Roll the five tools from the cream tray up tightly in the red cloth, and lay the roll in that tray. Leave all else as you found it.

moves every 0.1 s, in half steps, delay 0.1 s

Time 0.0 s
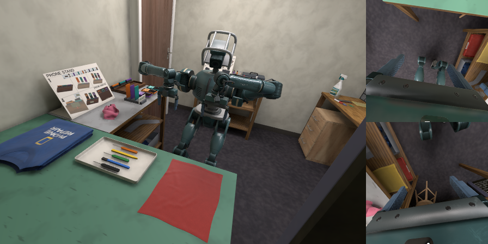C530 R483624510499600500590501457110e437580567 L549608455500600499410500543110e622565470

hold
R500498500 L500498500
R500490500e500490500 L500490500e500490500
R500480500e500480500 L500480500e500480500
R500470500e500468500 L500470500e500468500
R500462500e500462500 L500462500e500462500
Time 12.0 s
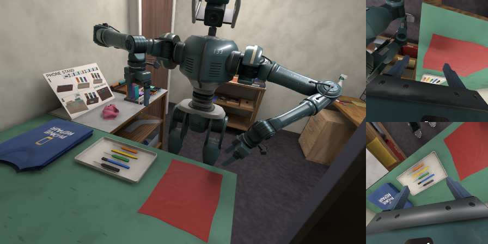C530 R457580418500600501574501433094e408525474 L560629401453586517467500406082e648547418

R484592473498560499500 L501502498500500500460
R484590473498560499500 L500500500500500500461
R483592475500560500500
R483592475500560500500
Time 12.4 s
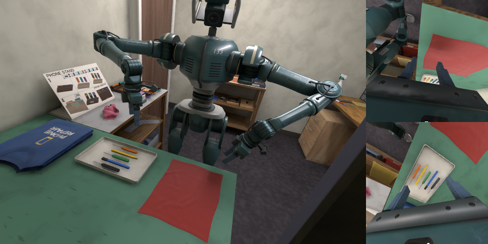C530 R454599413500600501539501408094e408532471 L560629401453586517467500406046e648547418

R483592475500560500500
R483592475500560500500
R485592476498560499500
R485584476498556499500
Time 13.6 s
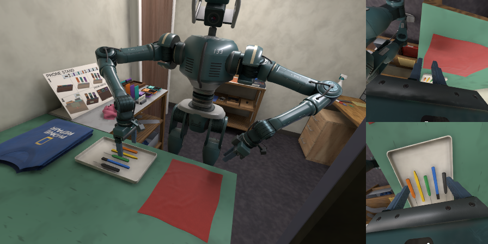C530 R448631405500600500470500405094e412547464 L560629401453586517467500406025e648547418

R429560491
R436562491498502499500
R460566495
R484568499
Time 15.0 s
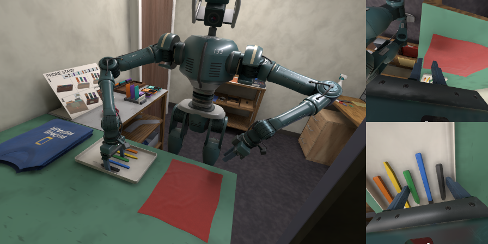C530 R433653403500600500468500405088e415558464 L560629401453586517467500406025e648547418

R500498500500500500460
R500500500500500500467
hold
hold
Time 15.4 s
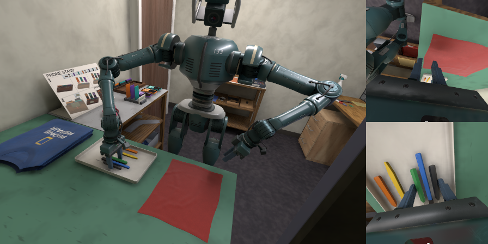C530 R433652403500600500468500405052e415558464 L560629401453586517467500406025e648547418

hold
hold
hold
hold
R500500500500500500506
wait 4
R509460497
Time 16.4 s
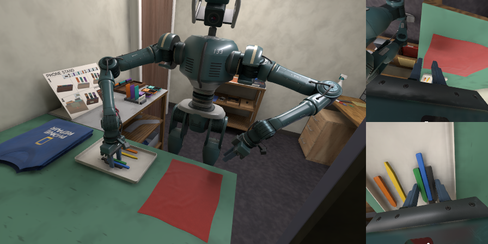C530 R433653403500600500468500405041e415558464 L560629401453586517467500406025e648547418

R527426494
R558434484e501464484
R587470479
R602492473
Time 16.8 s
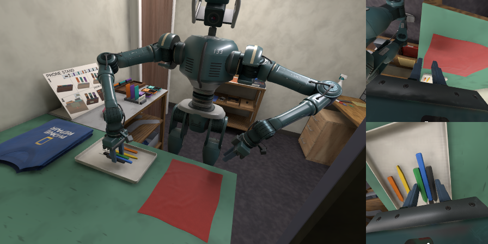C530 R439642402500600500468500405041e414552463 L560629402453586517467500406025e648547418

R604498474
R603500476 L500500500
R605502476500502500500
R606500474
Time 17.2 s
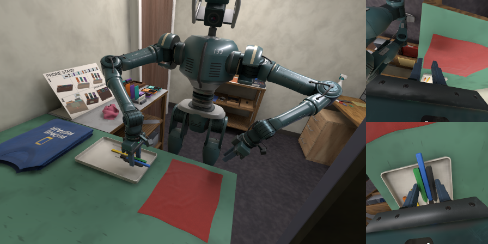C530 R461641396500600500468500405041e423554452 L560629401453586517467500406025e648547418

R604500472
R602500473
R603500476501500498500
R604500474
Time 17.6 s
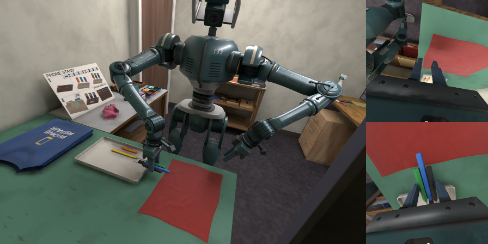C530 R482642390499600500467500406041e437557441 L560629401453586517467500406025e648547418

R604500474
R604500474
R604500474
R604502474500502500500
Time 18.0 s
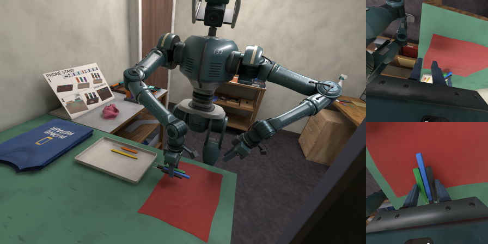C530 R504642385500600500467500406041e454560433 L560629401453586517467500406025e648547418

R599508474
R578536480
R549560487
R521556494
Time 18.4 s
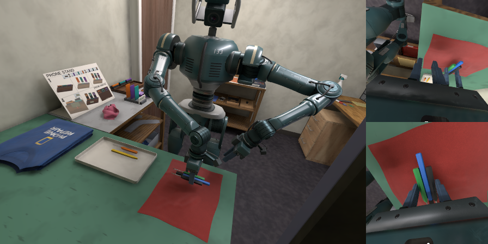C530 R524645380500600501466501406041e476564430 L560629401453586517467500406025e648547418

R505536497498500499510
R498514499498500499505
R498504499
hold
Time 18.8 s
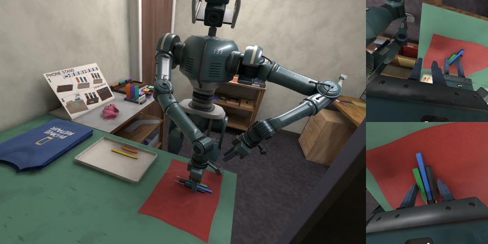C530 R527653379500600500466500406047e484569433 L560629401453586517467500406025e648547418

hold
hold
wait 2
R489462507500510500511
R472428514502524501500
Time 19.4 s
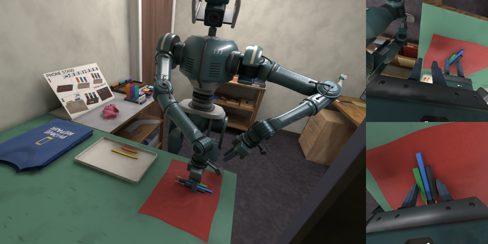C530 R527653379500600500466500406047e483569433 L560629401453586517467500406025e648547418

R438434528502552501500
R411464544502578501500
R396482552502592501500
R394486551503594499500e381482534
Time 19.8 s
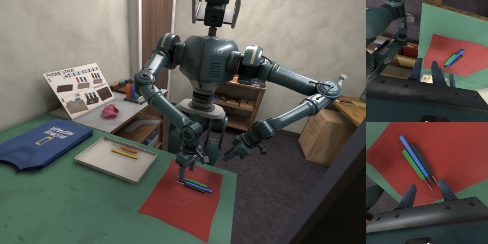C530 R513641386500600500430500428057e463562431 L560629401453586517467500406025e648547418

R394486551503594499500e389484543
R396486552503594499500e397484550
R396488552504594501500
R396488552504594501500
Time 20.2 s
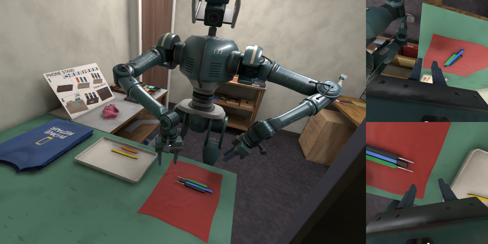C530 R491638396501600499401501488057e439558440 L560629401453586517467500406025e648547418

R397488550502594501500
R397488550503592499500
R397488550503592499500
R397488550502594501500
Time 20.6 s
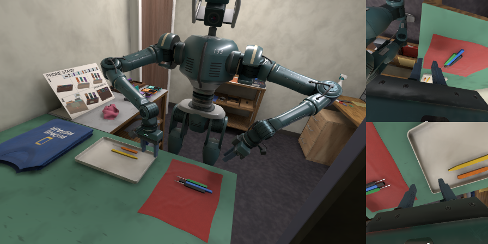C530 R470636407501600500415501552057e421556455 L560629401453586517467500406025e648547418

R397486550502594501500
R397488550502594501500e452480587
R397488550503594499500e458476587 Le499504502
R397488550503592499500
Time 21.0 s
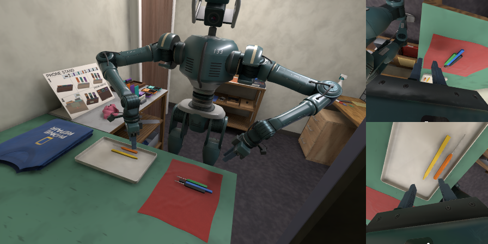C530 R448633418500600500467500594057e409553474 L560629401453586517467500406025e648547418

R397486548502592501500
R404488546502586501500
R439492530500556500500
R477498511
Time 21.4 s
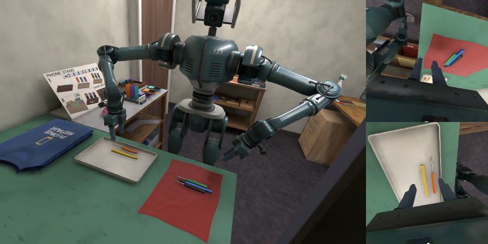C530 R428630428500600500529500596057e403549492 L560629401453586517467500406025e648548418

R498500499
hold
R503502499 L499502496499500497476
R519516494 L491514472494500485500
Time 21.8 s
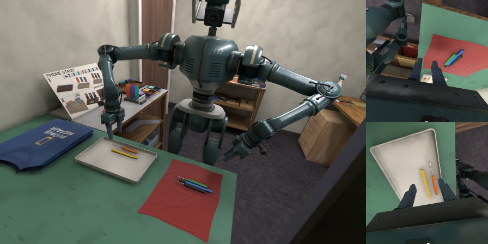C530 R427630428500600500533500595057e402549495 L560629401453586517467500406025e648548418

R535532489 L483528444490500473500
R543540485 L478536427488500466500
R545540486 L479536425488500466500
R542542487 L480536428488500466500
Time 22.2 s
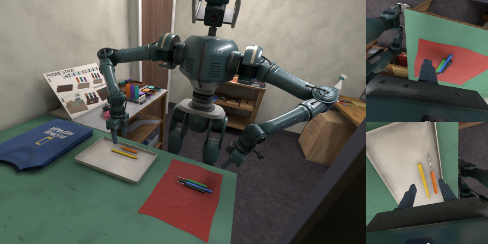C530 R433636426500600500532500595057e404552490 L557635390470595511467500406000e639551410

R540544488501498498500e515522461 L480534428488500466500
R524552491 L483534431486500466500
R510554495500500500500 L485538438487502468500
R502544501 L489552458492500480500
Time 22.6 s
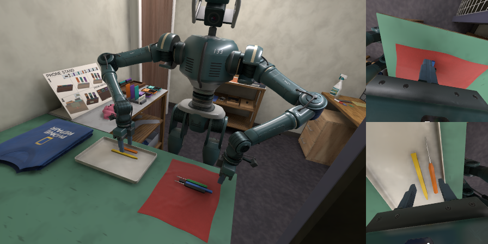C530 R440647424500600500532500595057e407557482 L553642375493600503467500406000e622555398

R502528501 L492562478496500492500
R502520501 L498556493
R500516500 L501538498
R500510500 L500518500
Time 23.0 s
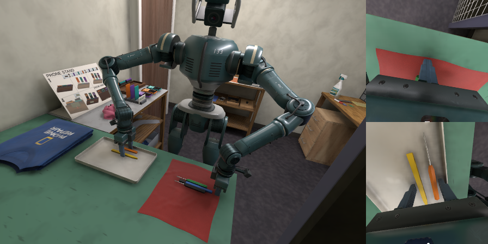C530 R440653424500600500532500595057e408560481 L552653370500600500466500406000e612560395

hold
hold
R501498498 L499502502
R501496498500500500465 L497496501
L491494503500500500500
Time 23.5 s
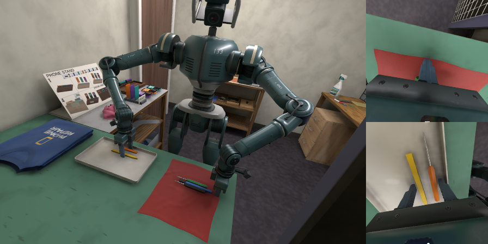C530 R440653424500600500532500595057e408561480 L552653370500600500466500406000e612561395

R500496500 L483494507
L478498509
L478500508
L478500508
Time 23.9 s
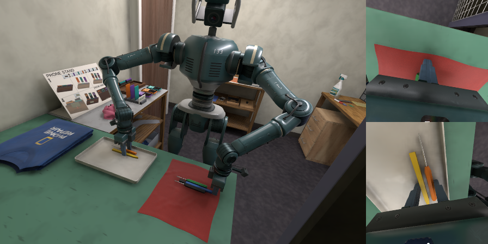C530 R440653424500600500532500595030e408561480 L549653372500600500466500406000e610561395

L481498506
L488500504
L497496501500500500524
R500500500500500500506 L506482500
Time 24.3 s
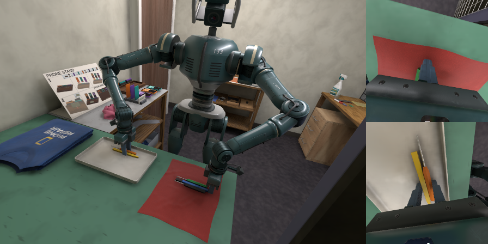C530 R440653424500600500532500595026e408561480 L545653373500600500466500406000e607562394

L515464501501500503500
L523454518506500515500
L528454537510500527500
L530454548513500532500
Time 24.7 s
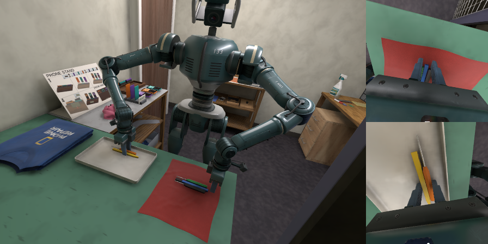C530 R440653424500600500532500595026e408561480 L547646374496600501466500406024e614559395

L529456552512500534500
L531456553514500534500
L531454553514500534500
L531454553512500534500
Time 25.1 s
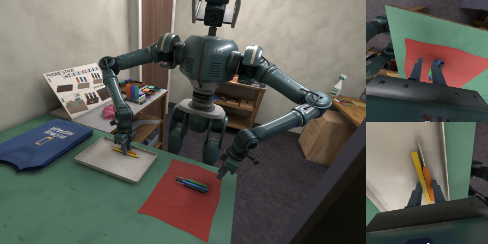C530 R440653424500600500532500595026e408561480 L554637385472596510466500406024e633554405

L528458549513500532500
L517474531508500520500
L507490511
hold
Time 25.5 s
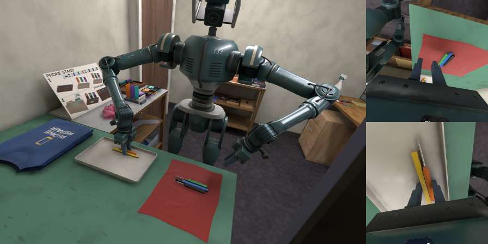C530 R440653424500600500532500595026e408561480 L559629394453587516466500406024e646550416

hold
hold
hold
hold
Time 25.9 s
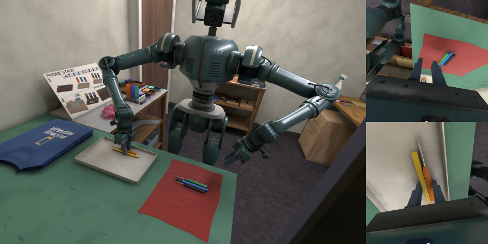C530 R440653424500600500532500595026e408561480 L559629394453587517466500406024e646550416

hold
hold
R505460497500496500500
R515426492500486500500
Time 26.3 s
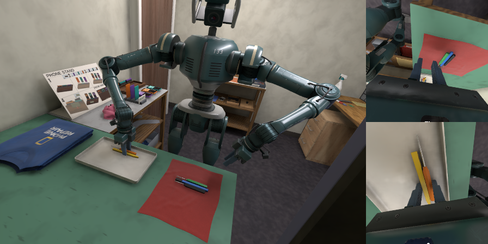C530 R440653424500600500532500595026e408561480 L559629394453587517466500406024e646550416

R544434477500452500500e501474471
R575470464500416500500e521494437
R593492455499396502500e536504419 L500502500
R596496452497394501500e543504415
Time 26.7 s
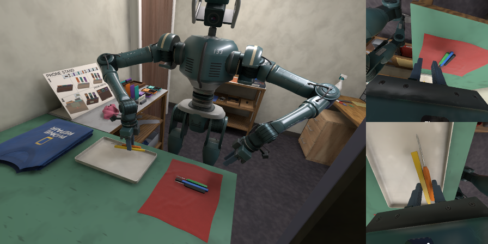C530 R449641419500600500499500600026e409557475 L559629394453587517466500406024e646550416

R596498452498394499500e552504414
R596498452498394499500e557504418
R596498452498394499500e565502420
R596498452498394499500
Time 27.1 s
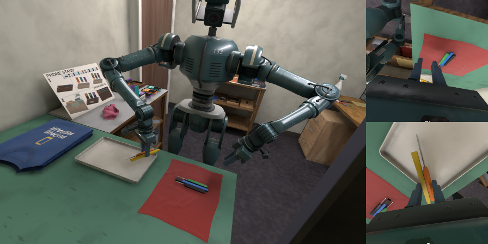C530 R469641409500600500430500571026e420558457 L559629394453587517466500406024e646550416

R594496451498394499500
R594498453498394499500
R596498452496392501500
R596498452496392499500
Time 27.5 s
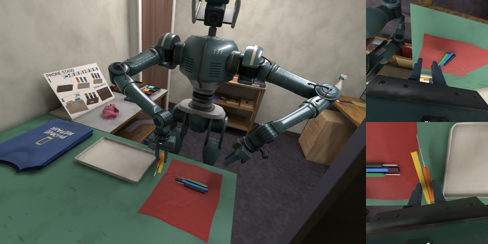C530 R489640399500600501400500503026e435558442 L559629394453587517466500406024e646550416

R597496450498392499500
R594498451498394499500
R592502453496394499500
R584510458496400499500
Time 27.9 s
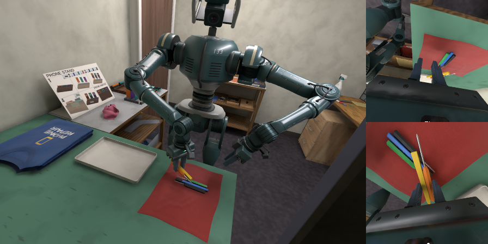C530 R510640388500600501427501432026e455559432 L559629394453587517466500406024e646550416

R556530472498436499500
R523548487498474499500
R503546497
R500530500500500500510
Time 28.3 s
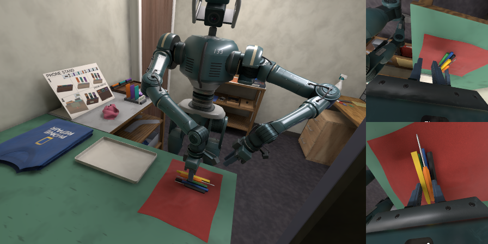C530 R522646382500600501466501406026e471563430 L559629394453587517466500406024e646550416

R500514500500502500504
hold
hold
hold
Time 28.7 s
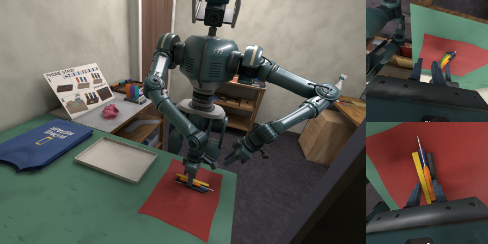C530 R522650382500600500466500406030e473565431 L559629394453587517466500406024e646550416

hold
hold
R498494499
R498484499500500500494
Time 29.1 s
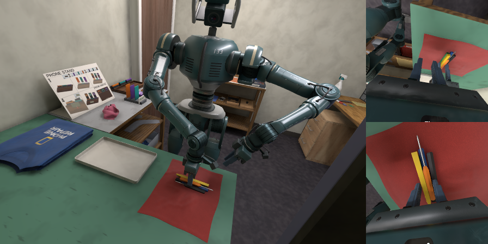C530 R522650382500600500466500406030e473565431 L559629394453587517466500406024e646550416

R497466501
R495450509499500497500
R483452532496500488500
R471460556491500476500
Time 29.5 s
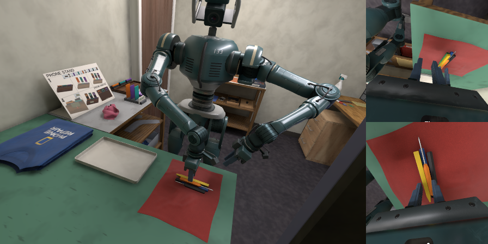C530 R521643383501600500466500406024e469561430 L559629394453587517466500406024e646550416

R461468571488500466500
R462470576489500465500
R461470578489500465500
R464470576489500465500
